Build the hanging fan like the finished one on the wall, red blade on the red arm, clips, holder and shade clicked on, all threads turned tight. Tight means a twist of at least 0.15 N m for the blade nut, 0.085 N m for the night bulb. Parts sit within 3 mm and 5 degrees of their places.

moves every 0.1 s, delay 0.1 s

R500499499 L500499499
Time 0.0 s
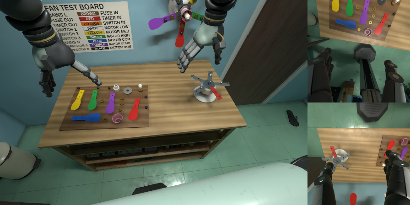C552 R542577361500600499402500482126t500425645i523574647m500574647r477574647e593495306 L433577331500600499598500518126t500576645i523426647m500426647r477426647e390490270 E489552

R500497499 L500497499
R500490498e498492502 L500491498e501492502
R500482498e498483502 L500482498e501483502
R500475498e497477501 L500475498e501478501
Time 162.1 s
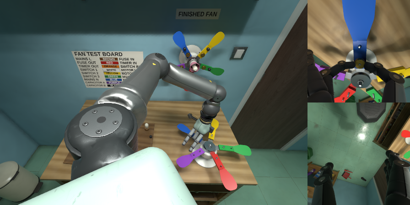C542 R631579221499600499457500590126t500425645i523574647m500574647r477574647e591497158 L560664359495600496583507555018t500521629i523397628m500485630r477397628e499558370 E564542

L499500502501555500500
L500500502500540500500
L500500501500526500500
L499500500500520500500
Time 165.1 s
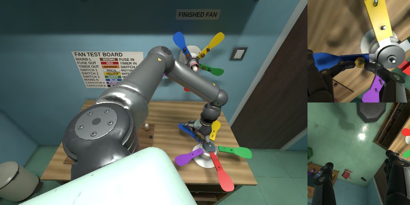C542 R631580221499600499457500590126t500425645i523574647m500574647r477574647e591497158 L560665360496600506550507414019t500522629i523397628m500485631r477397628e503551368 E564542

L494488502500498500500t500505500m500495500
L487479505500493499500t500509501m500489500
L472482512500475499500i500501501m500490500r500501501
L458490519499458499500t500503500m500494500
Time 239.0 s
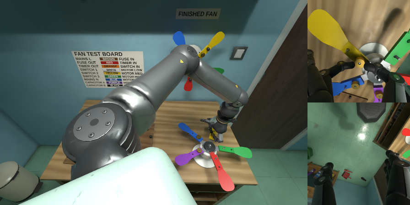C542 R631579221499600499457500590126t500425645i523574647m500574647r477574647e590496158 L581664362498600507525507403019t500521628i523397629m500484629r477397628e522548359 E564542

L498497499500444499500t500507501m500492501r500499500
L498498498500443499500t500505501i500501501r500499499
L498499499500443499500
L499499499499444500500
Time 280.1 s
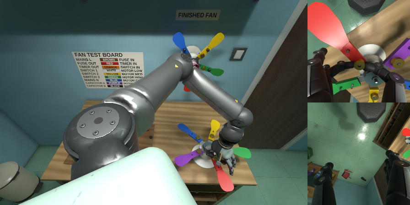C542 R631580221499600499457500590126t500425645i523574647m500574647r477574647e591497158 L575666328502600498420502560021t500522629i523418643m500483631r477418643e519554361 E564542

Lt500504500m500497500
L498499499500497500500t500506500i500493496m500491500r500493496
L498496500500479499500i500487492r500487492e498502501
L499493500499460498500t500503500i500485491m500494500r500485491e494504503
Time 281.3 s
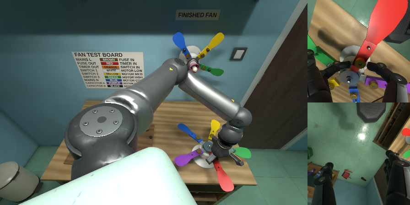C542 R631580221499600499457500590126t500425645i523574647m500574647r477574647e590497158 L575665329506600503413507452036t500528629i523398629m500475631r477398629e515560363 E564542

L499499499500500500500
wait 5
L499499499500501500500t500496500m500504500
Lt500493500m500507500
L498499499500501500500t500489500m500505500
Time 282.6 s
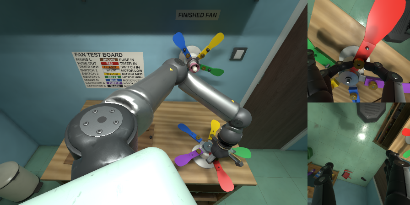C542 R631580221499600499457500590126t500425645i523574647m500574647r477574647e591497158 L574665329506600503412507453022t500520630i523398629m500481631r477398629e515560363 E564542

Lt500491493i500506505m500518488r500506505
Lt500487492i500506505m500520487r500506505
Li500506505m500518489r500506505
Lt500486493i500506505m500520489r500506505
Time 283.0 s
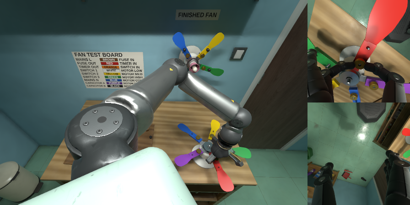C542 R631580221499600499457500590126t500425645i523574647m500574647r477574647e590497158 L575666329506600503412507453018t500520627i523402633m500485628r477402633e515560362 E564542

Li500507505r500507505
Li500494495m500521489r500494495
Li500490492r500490492
Lt500487493i500489491r500489491
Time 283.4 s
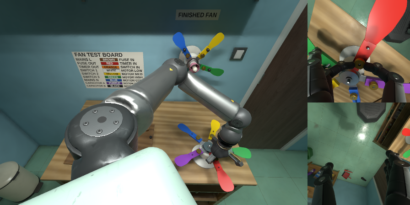C542 R631580221499600499457500590126t500425645i523574647m500574647r477574647e590497158 L575665329506600503412507453017t500519628i523408637m500484629r477408638e515560363 E564542

hold
Lr500497497
hold
Li500499499
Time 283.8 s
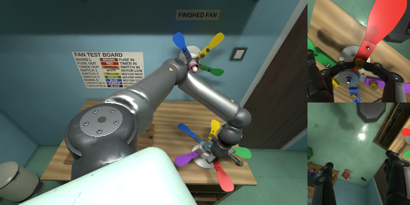C542 R631580221499600499457500590126t500425645i523574647m500574647r477574647e590497158 L575665329506600503412507453017t500519628i523397629m500484630r477397629e515560363 E564542

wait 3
L500499498500523500500e503494499
L500499498500547501500
L500499497501556501500
L499499497501557500500e503492499
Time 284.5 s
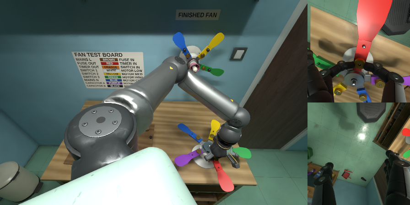C542 R631580221499600499457500590126t500425645i523574647m500574647r477574647e591497158 L575665329507600501402507484017t500519628i523397628m500484630r477396628e515558363 E564542

L499499496500557500500
L498499496500558501500e509489496
Re501501503 L498499496501557501500e511488494
L497499497501557501500e513489494
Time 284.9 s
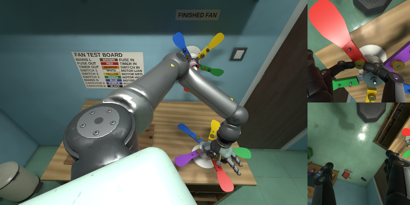C542 R631581221499600499457500590126t500425645i523574647m500574647r477574647e590497158 L575666328506600495423507563017t500519628i523397628m500485630r477396628e516554362 E564542

L497499497501556500500
L497499498500557500500
L497499498501558501500e513496492
L497499498501557501500
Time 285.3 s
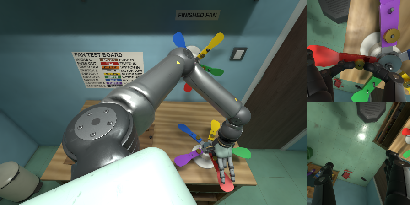C542 R631581221499600499457500590126t500425645i523574647m500574647r477574647e590497158 L574666327501600493496508600017t500519628i523397628m500485630r477396628e520549360 E564542

L497499498501556500500e510499494
L497499499501558500500
L497499499501556501500e511500493
L497499499501556501500
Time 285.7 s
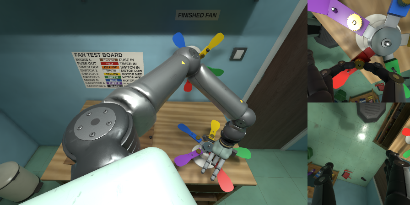C542 R631581221499600499457500590126t500425645i523574647m500574647r477574647e590497158 L574666327495600495573507568017t500519628i523397628m500485630r477396628e524548357 E564542

L497499500501556500500e506501496
L497499500501558500500
L498499500501557500500e504503497
L498499500501556500500
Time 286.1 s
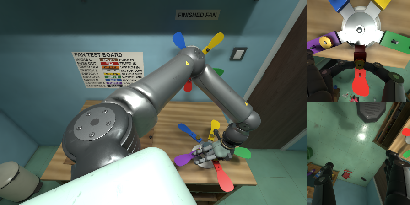C542 R631580221499600499457500590126t500425645i523574647m500574647r477574647e590497158 L573666328493600501599507491017t500519628i523397628m500485630r477396628e527547355 E564542

L498499500500557501500e499509501
L499499501500557501500e496510504
L500499500500556500500e496506504
L500499500501557500500e498500502
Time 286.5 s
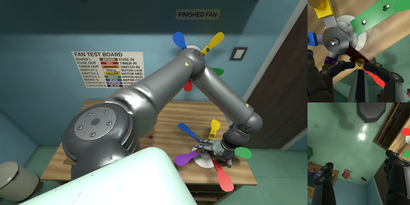C542 R631580221499600499457500590126t500425645i523574647m500574647r477574647e590496158 L573665328495600505560507420016t500519628i523397628m500485630r477396628e526549356 E564542

L500499500501556500500
L499500500501552500500t500490495
L499500500500479500500t500492495
hold
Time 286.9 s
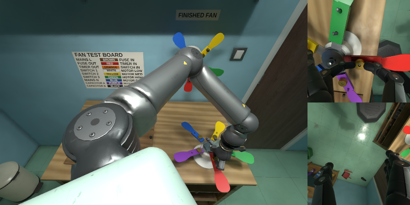C542 R631581221499600499457500590126t500425645i523574647m500574647r477574647e591497158 L574666328501600507482507402017t500520629i523397628m500486630r477396628e525548357 E564542

Lm500519488
Lt500490495
hold
hold
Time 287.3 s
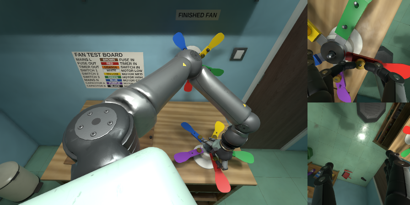C542 R631581221499600499457500590126t500425645i523574647m500574647r477574647e591497158 L574665328498600506519507402017t500521629i523397628m500487629r477396628e525550357 E564542

hold
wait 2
Lt500495498m500510495
L500499499500499500500t500500501m500501500
Lt500501500m500499500
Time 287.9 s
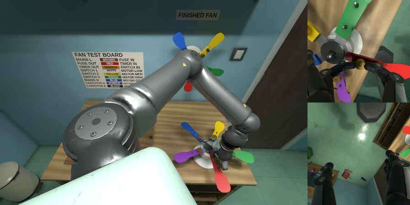C542 R631581221499600499457500590126t500425645i523574647m500574647r477574647e591497158 L574665328498600507519507402017t500521629i523397628m500487629r477396628e525550357 E564542

L500499499500495499500
Re501499503 L499498499500478499500t500501499e502502499
L498497499500460500500t500502499m500500499
L498497499499452500500t500505499m500496499
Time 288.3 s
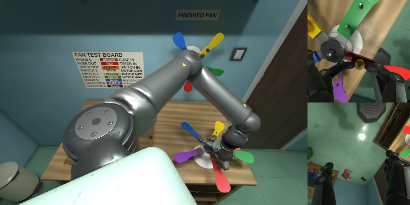C542 R631581221499600499457500590126t500425645i523574647m500574647r477574647e590497158 L574665328498600506533507406021t500522629i523397628m500484630r477396628e525550357 E564542

L498498499499448499500t500508500m500489500r500501501
L498499499500448499500t500505500i500501501m500488500
L499499499500448499500t500502500m500493501
L499500499500448500500t500499500e497509501
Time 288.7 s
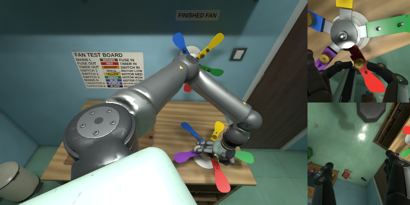C542 R631581221499600499457500590126t500425645i523574647m500574647r477574647e590497158 L573665328494600503589506454034t500528629i523397628m500476630r477397628e523555358 E564542

L498500499499448500500m500501501
L499499498499448499500
L499500499500448499500
L499499499500448500500
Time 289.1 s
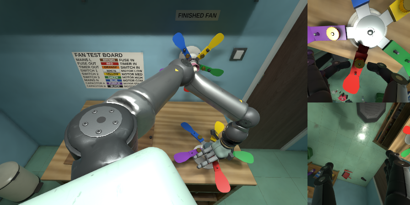C542 R631581221499600499457500590126t500425645i523574647m500574647r477574647e590497158 L573665328494600498595506530036t500527628i523397629m500474631r477397629e520560360 E564542

L499499499499449500500e493508503
L500500499499448499500
L500499498500448499500
L499499499500448500500
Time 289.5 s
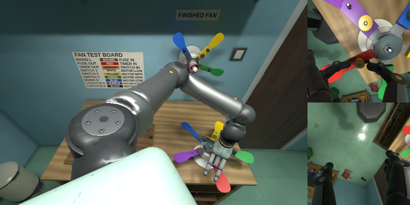C542 R631581221499600499457500590126t500425645i523574647m500574647r477574647e590496158 L574665327498600494547506588035t500527629i523397629m500475631r477397629e516563362 E564542

L500499500499448500500
L500500500499448499500e493507502
L499500500500447499500
L499499499500447499500
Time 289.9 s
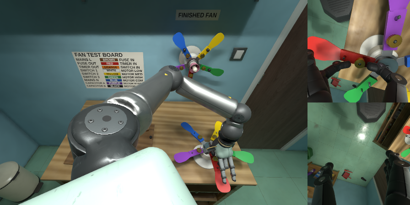C542 R631581221499600499457500590126t500425645i523574647m500574647r477574647e590496158 L574665327502600494471507596035t500527629i523397629m500475631r477397629e512567363 E564542

L500499499499448499500
L500499500499448500500e502500499
L499499501499448500500e504495499
L500498500500449499500e504497499
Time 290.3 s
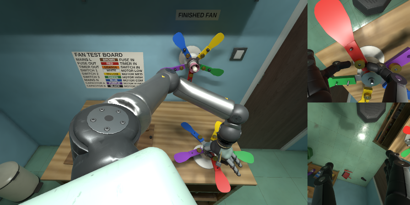C542 R631581221499600499457500590126t500425645i523574647m500574647r477574647e591496158 L574665327506600497412507547035t500527629i523397629m500475631r477397629e510570363 E564542

L499500500500449499500e506497498
L499500500499447499500
L498500500499452499500e506504496
L498502500500470500500
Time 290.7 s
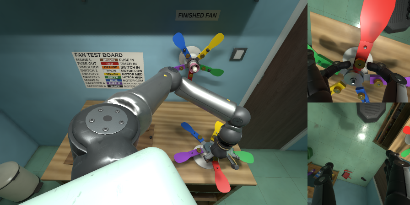C542 R631581221499600499457500590126t500425645i523574647m500574647r477574647e590497158 L575665328507600502405508471035t500527629i523397629m500475631r477397629e511569363 E564542

L499501500
L499501500500498500500
hold
hold
